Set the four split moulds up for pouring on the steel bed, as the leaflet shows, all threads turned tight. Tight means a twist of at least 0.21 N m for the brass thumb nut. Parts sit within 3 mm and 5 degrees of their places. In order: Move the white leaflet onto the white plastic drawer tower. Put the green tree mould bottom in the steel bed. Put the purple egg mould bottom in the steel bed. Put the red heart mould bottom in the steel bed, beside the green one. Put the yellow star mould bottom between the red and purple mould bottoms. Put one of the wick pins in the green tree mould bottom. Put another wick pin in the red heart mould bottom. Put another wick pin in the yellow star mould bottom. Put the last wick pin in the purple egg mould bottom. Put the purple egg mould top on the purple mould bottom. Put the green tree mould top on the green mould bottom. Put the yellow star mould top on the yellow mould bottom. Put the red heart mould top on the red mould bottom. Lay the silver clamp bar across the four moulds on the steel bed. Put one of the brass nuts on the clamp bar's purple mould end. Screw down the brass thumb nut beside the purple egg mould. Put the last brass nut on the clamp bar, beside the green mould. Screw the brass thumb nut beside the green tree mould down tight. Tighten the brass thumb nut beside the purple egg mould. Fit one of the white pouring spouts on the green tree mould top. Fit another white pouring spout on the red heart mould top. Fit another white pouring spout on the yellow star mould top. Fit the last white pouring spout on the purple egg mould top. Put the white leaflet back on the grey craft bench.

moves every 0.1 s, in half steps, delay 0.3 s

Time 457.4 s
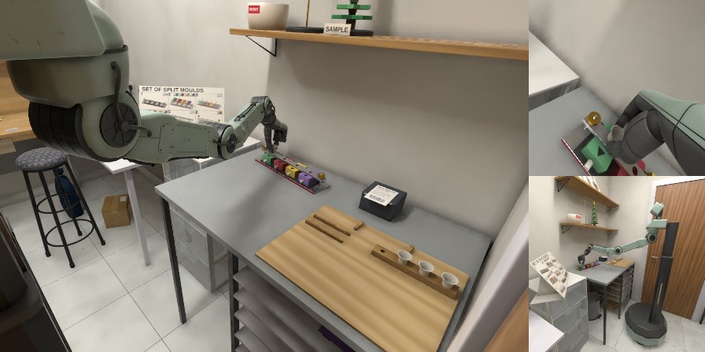C530 R516632553504600504558494581008t519536649i521573650m508554576r487552568e468582443

R500502500
hold
hold
Rt501504499i501495499
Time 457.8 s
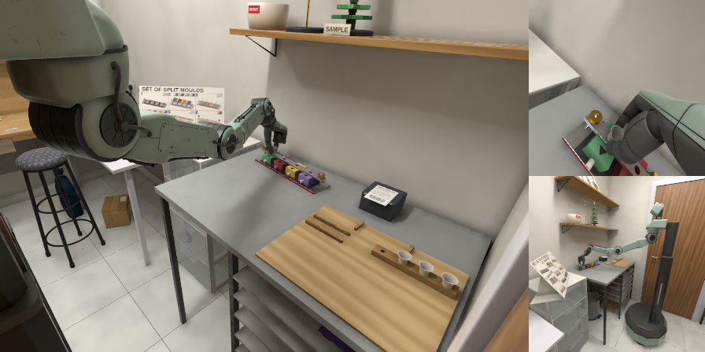C530 R515634552504600504558494581008t519536649i521573650m508554576r487552568e468582443

Rt500501500i500499500
Rt500499500i500501500
hold
Rt500499500i500501500
Rt500499500i500501500
Rt500495500i499506500m500500501r500500501
Rt500492500i499509500m500501504r500498505
Rt500491500i498511500m500498508r500497508
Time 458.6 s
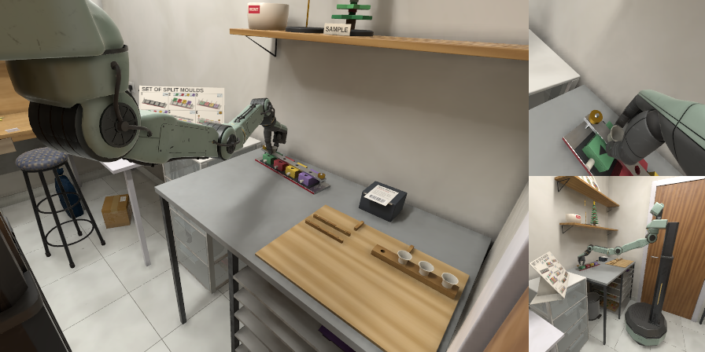C530 R515634552504600504558494581010t519535649i521575651m508554576r487552568e468582443

Rm500499505r500497508
Rt500498500m500499507r500499506
Ri500500499m500500506r500500504
Rm500500506
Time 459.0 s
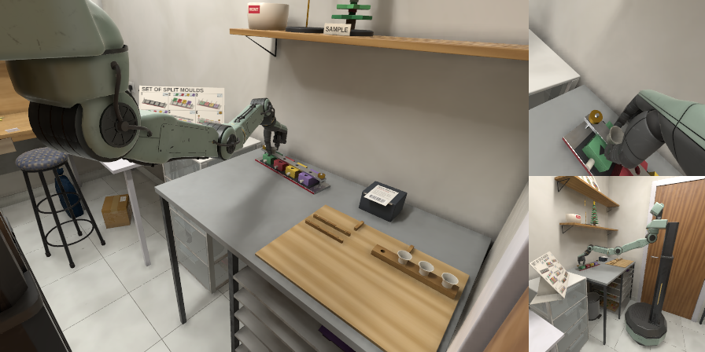C530 R515634552504600504558494581022t519527649i520584651m508554580r487550572e468583443

hold
hold
hold
hold
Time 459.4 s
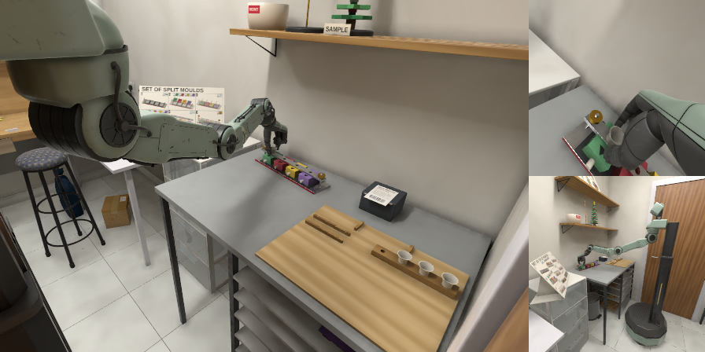C530 R515634552504600504558494581025t519525649i519587650m508552588r487549579e468582443

Rr500500501
R501488497
R503468494
R512458477
R524464452
R535474435498502501500
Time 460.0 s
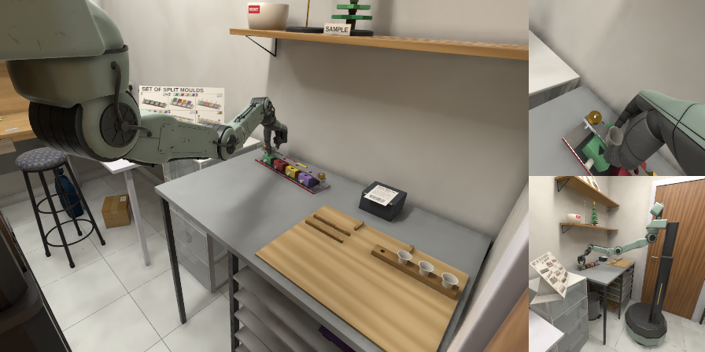C530 R516632552504600504558494581025t519525649i519587650m508553589r487549580e468583443

R544484418
R552494405498502501500
R555500394498504501500
R559502387
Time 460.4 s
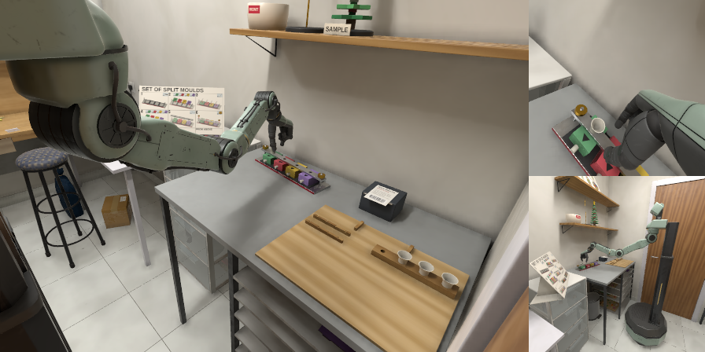C530 R521625541504600505559494580025t519525649i519587650m508553589r487549580e470591437

R559504385498502501500
R562504385498504501500
R560504386
R560504386497502502500
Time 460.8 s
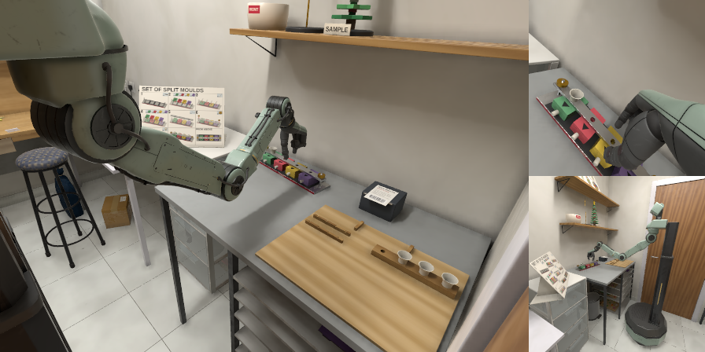C530 R534624518504600505561494579025t519525649i519587650m508553589r487549580e475605424

R560504386497504502500
R561504384498504501500
R561504384
R560502386498504501500
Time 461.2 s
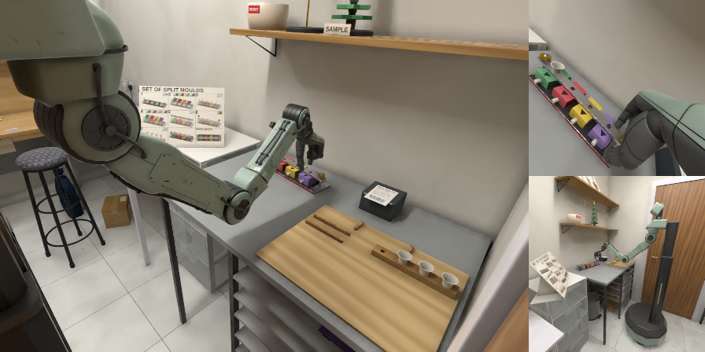C530 R546625493504600505562494578025t519525649i519587650m508553589r487549580e480614410

R560502386
R560502386498504501500
R560504386
R559504387498504501500
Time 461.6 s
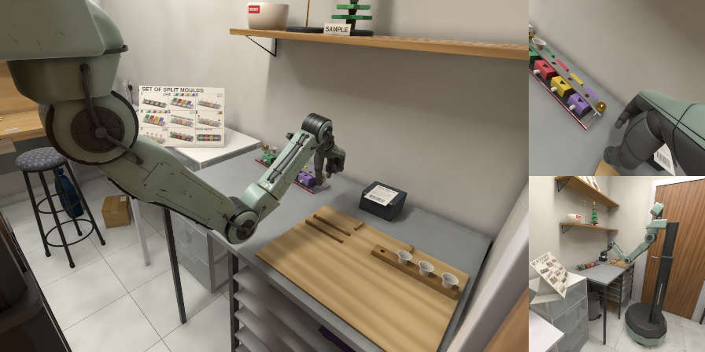C530 R560625468504600505565494576025t519525649i519587650m508553589r487549580e485619398

R559502387
R559500387500504500500
R559500387
R559502387498504501500
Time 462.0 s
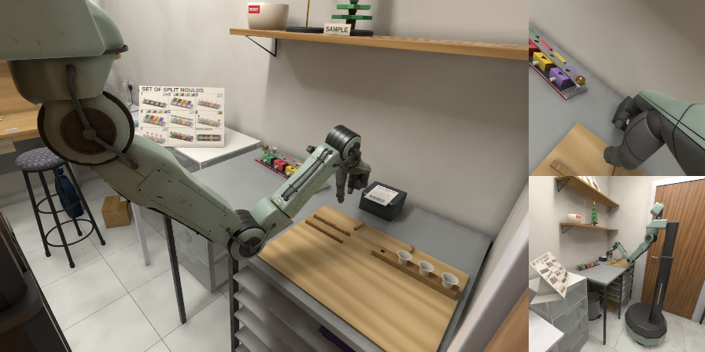C530 R573626443504600504566495575025t519525649i519587650m508553589r487549580e491620385

R559502387
R559504387499502498500
R554504396499504498500
R548506409
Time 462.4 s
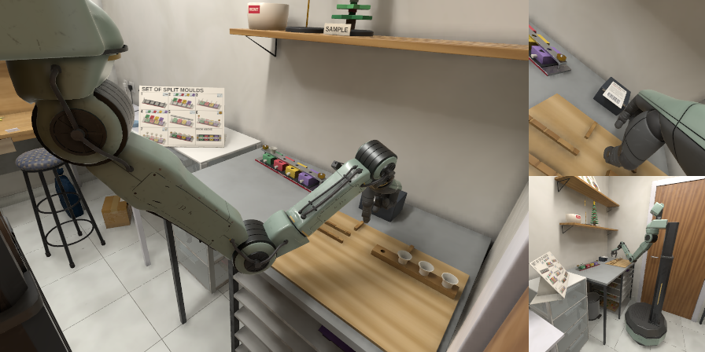C530 R586626418503600504568495573025t519525649i519587650m508553589r487549580e497619374

R535510432
R524512452500502500500
R513514474
R506514490
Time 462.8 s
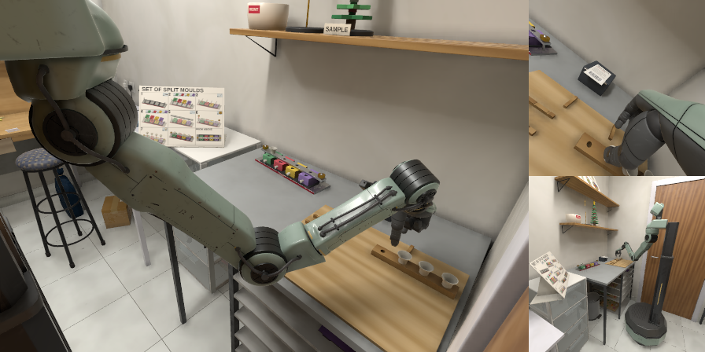C530 R597628397504600504569495572025t519525649i519587650m508553589r487549580e503616363

hold
R498502501
hold
hold
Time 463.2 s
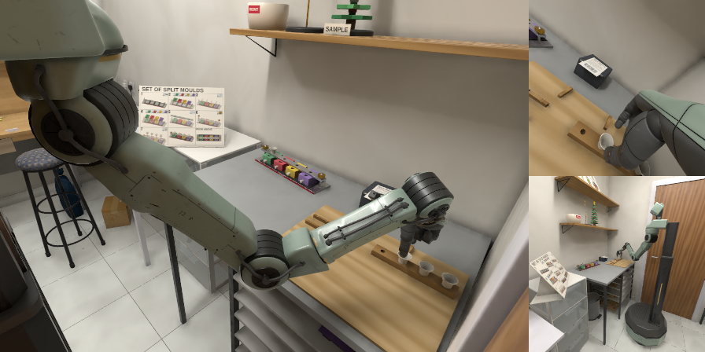C530 R599630392503600504570495571025t519525649i519587650m508553589r487549580e504615360

hold
R500520500
R500542500
R498546501
R500538500499500498500
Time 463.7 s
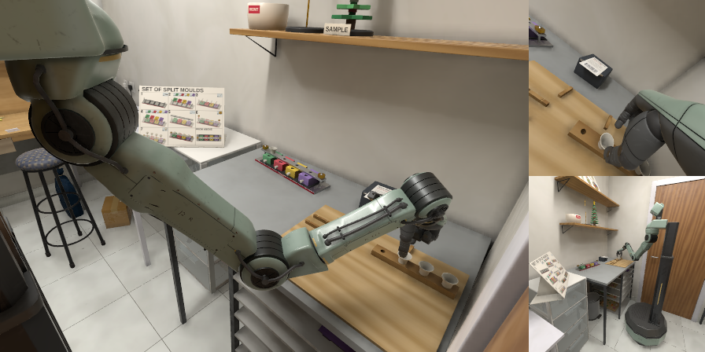C530 R599631392504600504570495571025t519525649i519587650m508553589r487549580e504615360

R500528500
R500516500
hold
R500502500
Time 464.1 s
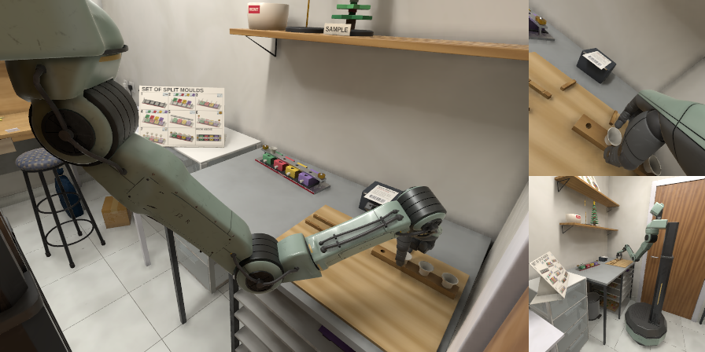C530 R599639392504600504570495571025t519525649i519587650m508553589r487549580e501618360

hold
hold
Rt500503500i500499500
Rt500506500i500496500
hold
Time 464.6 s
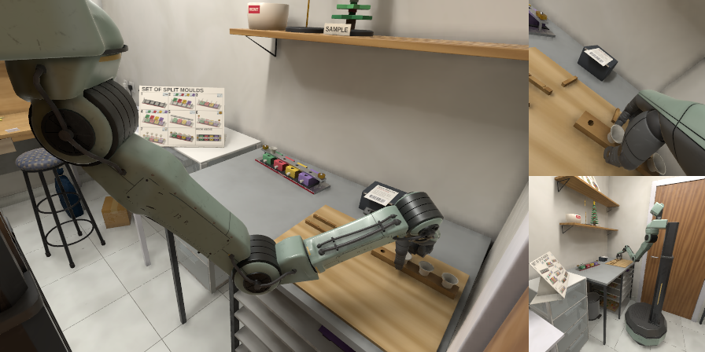C530 R599642392504600504570495571025t519525649i519587650m508553589r487549580e500618360

Rt500505500i500496500
Rt500505500i500496500
Rt500505500i500496500
Rt500505500i500496500
Rt500505500i500496500
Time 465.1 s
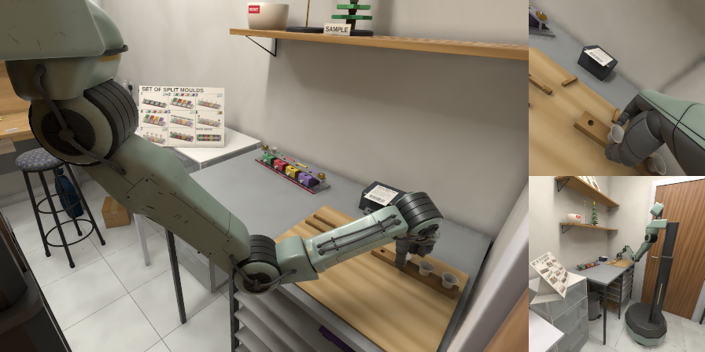C530 R599642392504600504570495571017t519531649i520583650m508553589r487549580e500618360

Rt500505500i500496500
Rt500506499i500495500
Rt500502499i500499500
Rt501505498i501496499m500500499r500500499
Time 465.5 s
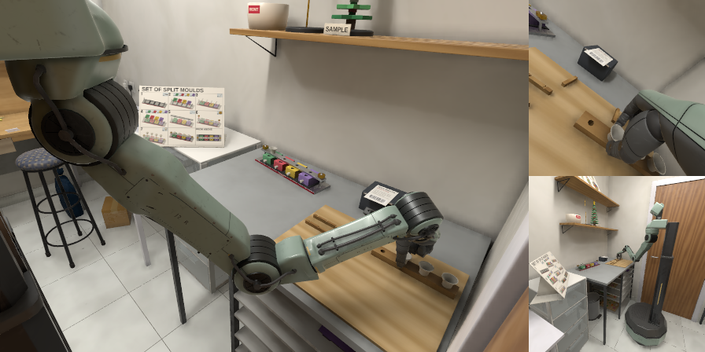C530 R599642392504600504570495571010t519537649i520578650m508553589r487549580e500618360

Rt501509498i501492498m500500496r500500496
hold
Rm500500496r500500496
R498496501m500500496r500500497
